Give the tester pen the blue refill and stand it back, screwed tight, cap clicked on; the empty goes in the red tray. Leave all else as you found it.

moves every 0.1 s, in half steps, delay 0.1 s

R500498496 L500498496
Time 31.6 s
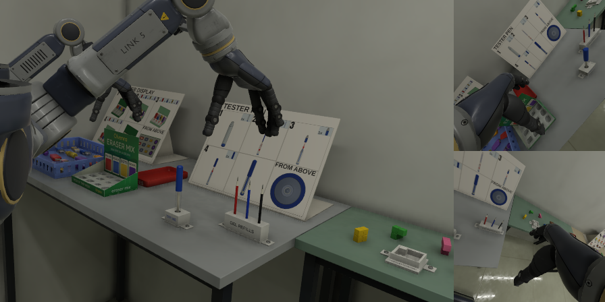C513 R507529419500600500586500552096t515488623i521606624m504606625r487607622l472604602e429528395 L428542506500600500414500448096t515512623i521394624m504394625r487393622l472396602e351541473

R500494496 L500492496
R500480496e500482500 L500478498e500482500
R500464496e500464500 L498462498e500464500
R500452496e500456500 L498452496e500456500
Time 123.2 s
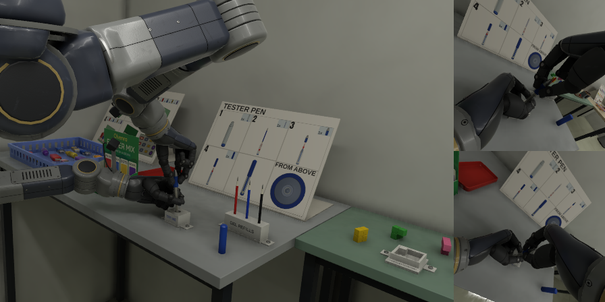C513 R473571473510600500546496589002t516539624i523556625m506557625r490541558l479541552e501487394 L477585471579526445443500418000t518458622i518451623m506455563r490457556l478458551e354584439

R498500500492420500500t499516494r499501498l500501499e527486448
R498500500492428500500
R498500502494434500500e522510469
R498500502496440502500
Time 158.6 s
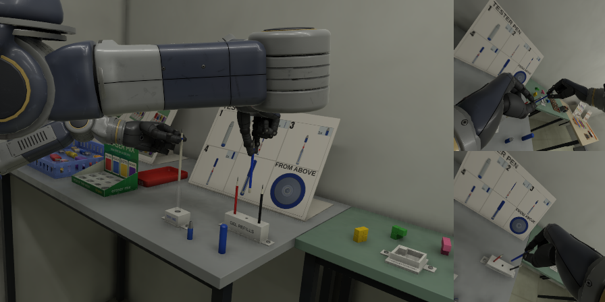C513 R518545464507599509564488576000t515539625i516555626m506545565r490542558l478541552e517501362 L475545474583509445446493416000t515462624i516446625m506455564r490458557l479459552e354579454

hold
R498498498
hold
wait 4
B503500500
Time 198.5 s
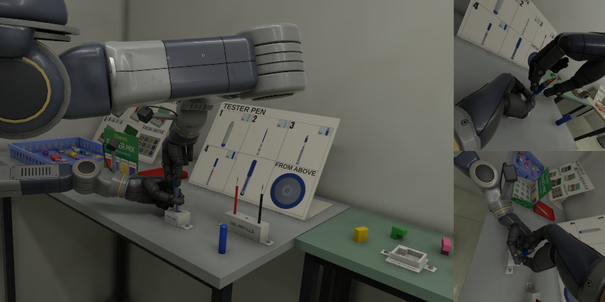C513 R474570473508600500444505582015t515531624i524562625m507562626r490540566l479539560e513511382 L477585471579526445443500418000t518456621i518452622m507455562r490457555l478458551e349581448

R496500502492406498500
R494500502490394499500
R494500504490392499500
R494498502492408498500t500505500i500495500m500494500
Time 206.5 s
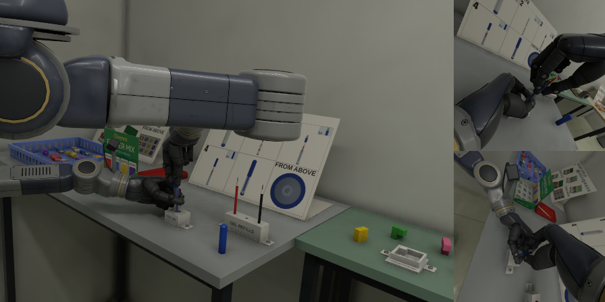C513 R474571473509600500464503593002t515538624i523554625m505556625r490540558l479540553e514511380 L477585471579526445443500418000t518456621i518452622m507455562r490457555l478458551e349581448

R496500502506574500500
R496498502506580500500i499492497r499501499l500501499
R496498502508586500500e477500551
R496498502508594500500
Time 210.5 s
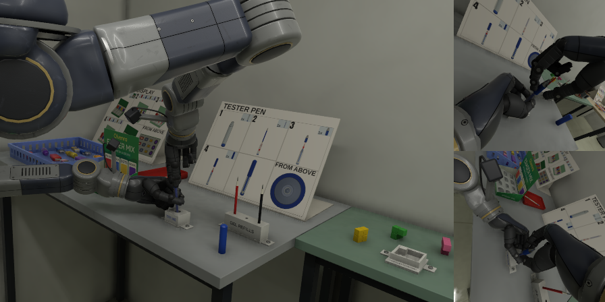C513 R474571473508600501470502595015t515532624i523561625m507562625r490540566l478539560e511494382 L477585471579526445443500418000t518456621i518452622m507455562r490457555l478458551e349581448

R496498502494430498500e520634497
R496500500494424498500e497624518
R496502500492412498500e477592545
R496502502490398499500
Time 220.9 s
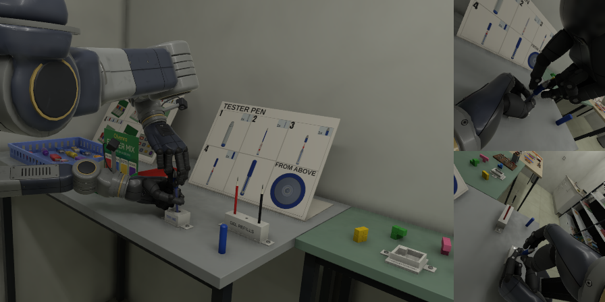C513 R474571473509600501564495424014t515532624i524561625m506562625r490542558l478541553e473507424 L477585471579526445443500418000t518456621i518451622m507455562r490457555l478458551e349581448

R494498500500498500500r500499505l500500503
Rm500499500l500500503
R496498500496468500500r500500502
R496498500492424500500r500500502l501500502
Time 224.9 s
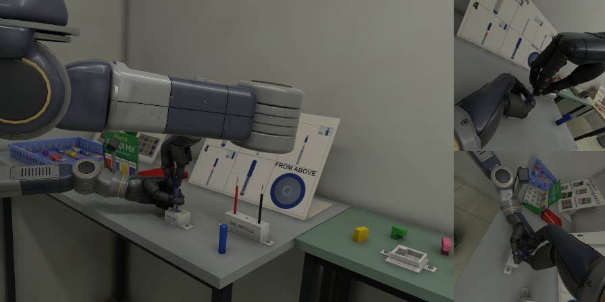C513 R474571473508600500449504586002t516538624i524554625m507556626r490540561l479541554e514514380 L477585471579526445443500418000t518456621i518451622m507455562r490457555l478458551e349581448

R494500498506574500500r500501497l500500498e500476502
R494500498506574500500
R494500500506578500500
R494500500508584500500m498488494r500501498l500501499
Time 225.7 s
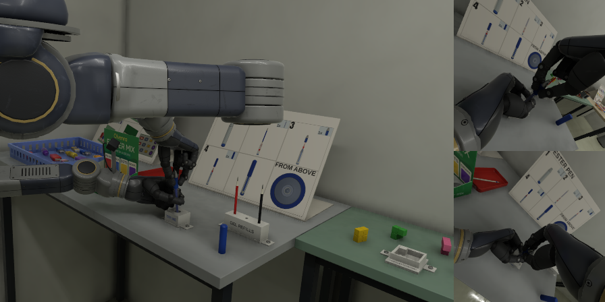C513 R474572473507600501567494574001t515537624i524553625m506555625r490542556l478541551e504512399 L477585471579526445443500418000t518456621i518451623m507455562r490457555l478458551e349581448

R494498502508608500500e431522578
R494500500508608500500e428504570
R494500500508608500500e426474567
R496500500506608500500e423454555
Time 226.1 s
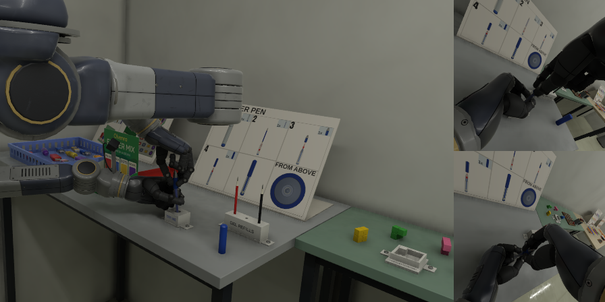C513 R474572473508600501600492502001t515537624i524553625m506554625r490542556l478541551e489512415 L477585471579526445443500418000t518456621i518451623m507455562r490457555l478458551e349581448

R496498500508608500500m500492497r499501500e425458547
R496498502510608499500e428476538
R496498502508582500500t501508497i499496498m500497498
R496498502504538500500t501500500i500499500m500500499r501499500
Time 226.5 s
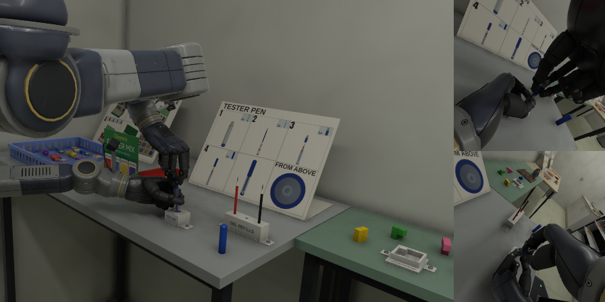C513 R474572473509600501571494429001t515537624i524553625m506553625r490543556l478541551e474507423 L477585471579526445443500418000t518456621i518451623m507455562r490457555l478458551e349581448

R496498500500508500500t500498500i500501500m500501499
R494498500500498500500t500497500i500503500m500502500
Rt500497500i500504500m500503500
Rt500496500i500507500m500506500r500499502l500499501
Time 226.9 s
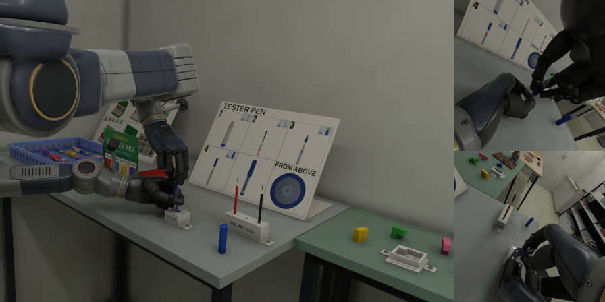C513 R474572473508600501564495423006t515534624i525555625m506556625r491542556l478541551e474507423 L477585471579526445443500418000t518456621i518451623m507455562r490457555l478458551e349581448

Rt500498500i500507500m500506500l500499504
Ri499504500m500504500r499499506l500499503
Rr499499504l501499505
R496500502498474498500m501500500l501499504e506488498
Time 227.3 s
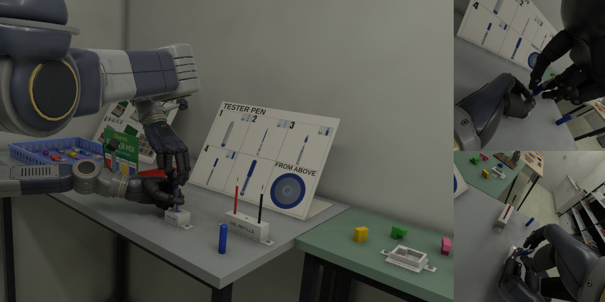C513 R474571473508600501565495424015t515531624i524562625m506562625r490540561l478540555e474507423 L477585471579526445443500418000t518456621i518451623m507455562r490457555l478458551e349581448

R494498500494432498500r500500502l501499504
R494498498490402499500r500500502l500500502e542458473
R496498498490394499500r500500502
R496498500490394499500r500500502l500500501e553454457
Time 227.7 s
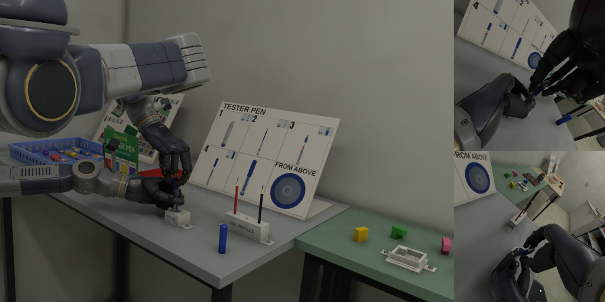C513 R474572473509600501595492469015t515531624i524562625m507562625r490540564l479539559e482499418 L477585471579526445443500418000t518456621i518451623m507455562r490457555l478458551e349581448

R494498500490394499500
R494500498490392499500e561460440
R494500498490392501500r500500501
R494498500490394501500e563472422
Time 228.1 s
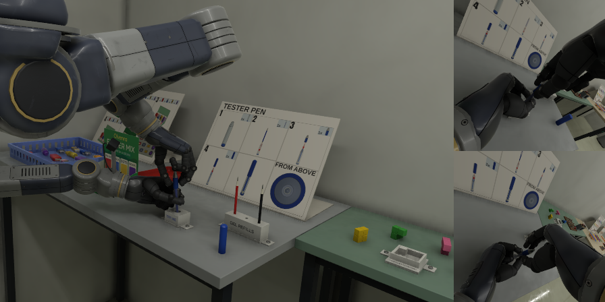C513 R474572473509600500587492548015t515531624i524562625m507562625r490540565l479539560e495491405 L477585471579526445443500418000t518456621i518451623m507455562r490457555l478458551e349581448

R494498500492394500500e557478418
R496498500492400500500
R496498500492414500500e532486440
R496498502494426500500e517482457
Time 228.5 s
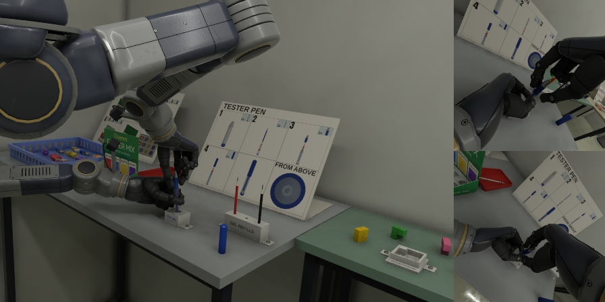C513 R474572472509600500529497596015t515531624i524562625m507562625r490540566l479539560e505486390 L477585471579526445443500418000t518456621i518451623m507455562r490457555l478458551e349581448

R496498504494434500500
R498498504496440502500
R496498504496442502500
R496498504496442500500e533576478
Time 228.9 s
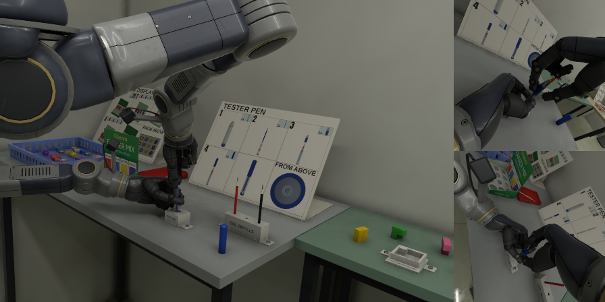C513 R474572472508600500481501598015t515531624i524562625m507562625r490540566l479539560e509490383 L477585471579526445443500418000t518456621i518451623m507455562r490457555l478458551e349581448

R496498504494438498500e531610484
R496498502494430498500e520634497
R496498502494424498500e499628516
R496500502492414498500e478592541
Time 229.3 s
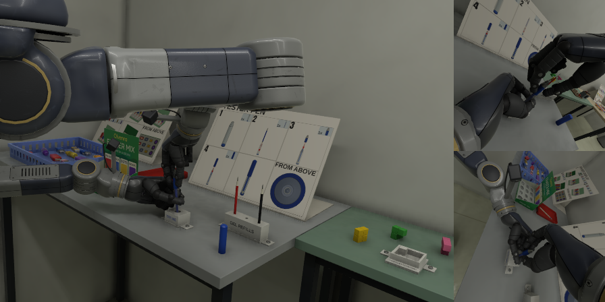C513 R474571473508600501437505578015t515531624i524562625m507562625r490540566l479539560e513515383 L477585471579526445443500418000t518456621i518451623m507455562r490457555l478458551e349581448

R496502500490400499500
R494500502490392499500
R494498504492394498500t500501500i500498500m500498500
R494498502494428498500t500504500i500495500m500495500e450482569
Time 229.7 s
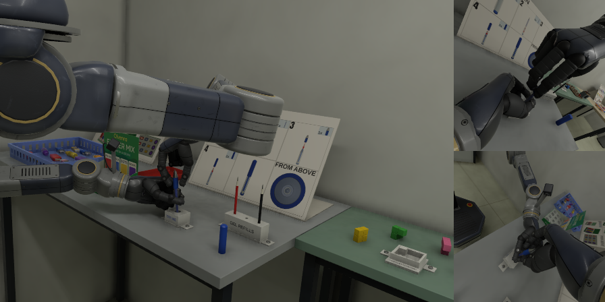C513 R474572473508600500401507514015t515532624i524562625m507562625r490540566l479539560e502521400 L477585471579526445443500418000t518456621i518451623m507455562r490457555l478458551e349581448

R494496502i500495500
Rt500504500i500495500m500495500
Rt500503500i500495500m500495500
R496500502500502498500t500499500i500494500m499500500
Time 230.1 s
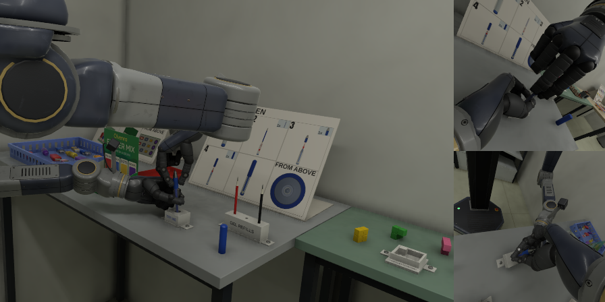C513 R474571473508600500401508492007t515535624i524556626m507557626r490540566l479539560e500519404 L477585471579526445443500418000t518456621i518451623m507455562r490457555l478458551e349581448

R496500502500506498500t500501500i500498500m499498499
R496500500504538498500t501508497i499497498m499495497r500501499l500500499
R496500500508578498500t501513496i498495497m500493497r500500497l501500497
R496500498510600499500t501514495i498493497m500493497e557508410
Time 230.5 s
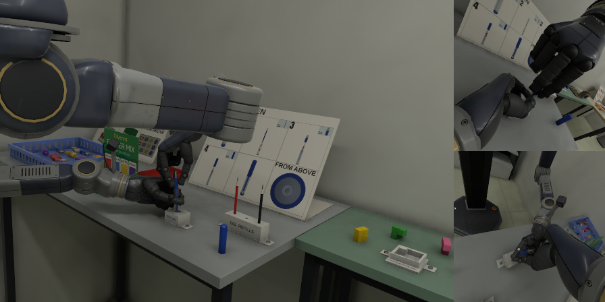C513 R474572473509600500401509513003t515536624i524554626m506555625r490540565l478539559e506521395 L477585471579526445443500418000t518456621i518451623m507455562r490457555l478458551e349581448

R494498500510602501500t501514496i498492497m500492497r500500497l501501497
R494498500508594502500t502514495m500492496r500500497l501500497e534482432
R494498500508584502500i497491496m499491496r500500497l500500498
R492498500508578500500t502515495r500500497l500500498e514454471
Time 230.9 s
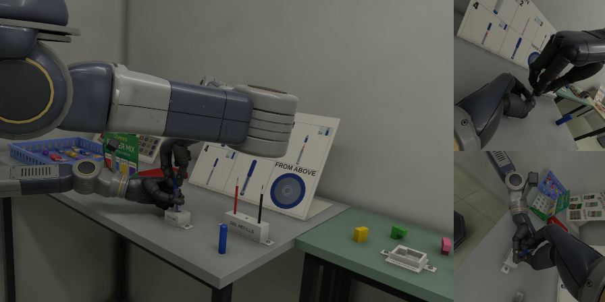C513 R474572473508600500435505576002t515538624i524554625m506555625r490540561l479540555e513517381 L477585471579526445443500418000t518456621i518451623m507455562r490457555l478458551e349581448

R492498500506576500500r500501497l500500498e505460488 Le496500500
R494498500506574500500e500478502
R494498500506572500500i498491497r500501498l500501498
R494500500506578500500
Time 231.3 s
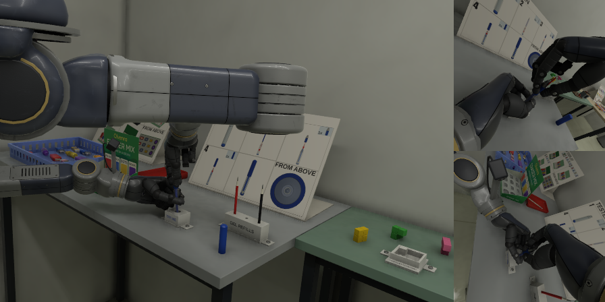C513 R474572473509600501485500599001t515538624i523554625m505555625r490541558l479540553e514511381 L477585471579526445443500418000t518456621i518451623m507455562r490457555l478458551e349581448

R494498502506584500500t501512495r500501498e481498547
R494498502508590500500t502514495l500501499e472502562
R496500502508598500500t502509497i499494498m501492496r499501499e459506577
R496498502510606499500r499502499l500501499
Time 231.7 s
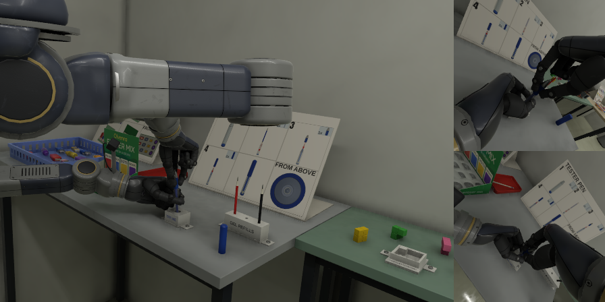C513 R474572473508600501547495588001t513538624i524553625m505555625r490541556l478541551e508511394 L477585471579526445443500418000t518456621i518451623m507455562r490457555l478458551e349581448

R496498502510608499500i499496498e437518586
R496498502508608500500t505512496i498496498m499491496
R496498500508608500500t507510497i499498499e430508570
R496500500508608500500t508511497e426474567
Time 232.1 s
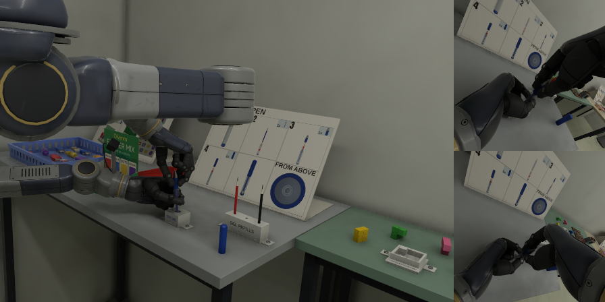C513 R474572473508600501596492526001t511537624i524552625m506556626r490543555l478542551e493515411 L477585471579526445443500418000t519456621i518451623m507455562r490457555l478458551e349581448

R496500500508608500500e421454559
R496498500506586500500t508512496e436462542
R494496498502544500500t506513495i499498499m500490495
R496498498t506511496
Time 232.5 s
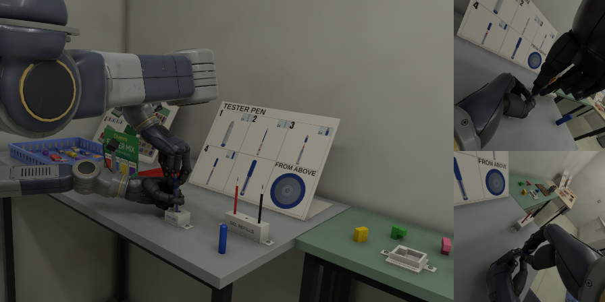C513 R474572473509600501591492459001t513538624i524551624m506556626r490543555l478542551e481508420 L477585471579526445443500418000t519456621i518451623m507455562r490457555l478458551e349581448

R496498498t506513496
R496498498500500500500t507515495i498497499m499488494
Rt507516495
Rt507516494
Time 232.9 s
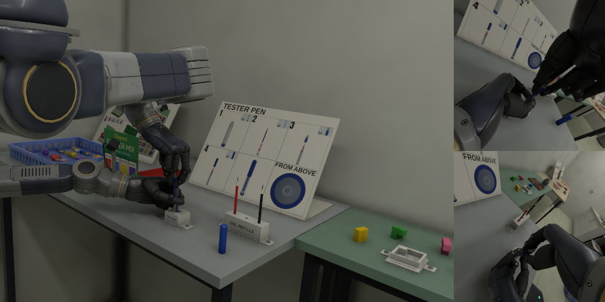C513 R474572473509600501590493457001t513537624i524551624m506556626r490543555l478542551e481508420 L477585471579526445443500418000t519456621i518451623m507455562r490457555l478458551e349581448

R494498500m499488493
hold
hold
hold
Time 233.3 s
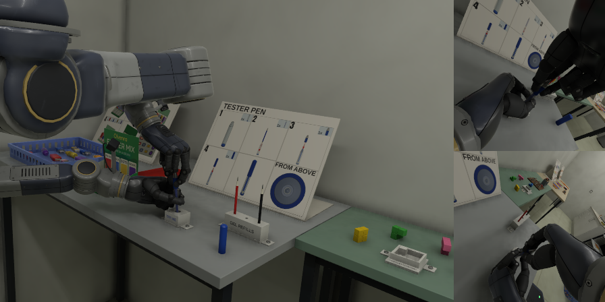C513 R474572474509600500590492457000t516538624i523551624m505556626r490543555l478542551e481508420 L477585471579526445443500418000t519456621i518451623m507455562r490457555l478458551e349581448

Rt502509497i500498499m500491496
R494498496500496500500t500502499i500499500m500498499e502488498
Rt500499500i500501500m500501500e500486500
R496498498500496500500t500498500i500503500m500502500
Rt500497500i500504500m500503500e500494500
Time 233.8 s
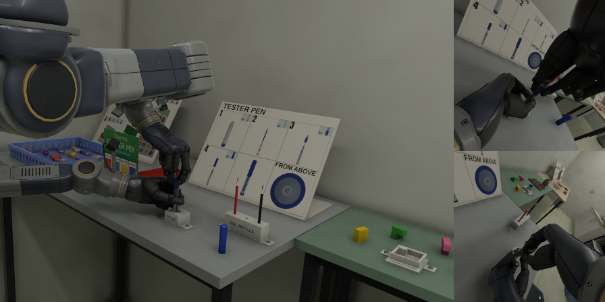C513 R474572474509600501590493458004t516536624i524552624m505558626r490543555l478542551e481506420 L477585471579526445443500418000t519456621i518451623m507455562r490457555l478458551e349581448

Rt500496500i500505500m500504500
Rm500503500
Rt500499500i499502500
Rt501501500
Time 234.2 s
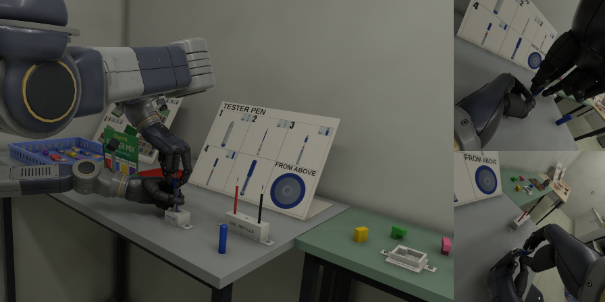C513 R474572473508600501591493459011t516533624i523558625m505562626r490543555l478542551e481505420 L477585471579526445443500418000t519456621i518451623m507455562r490457555l478458551e349581448

hold
R494500502t500501500i500499500
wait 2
R492498500496462498500
R494498500492424498500e538470472
R496498500492410498500
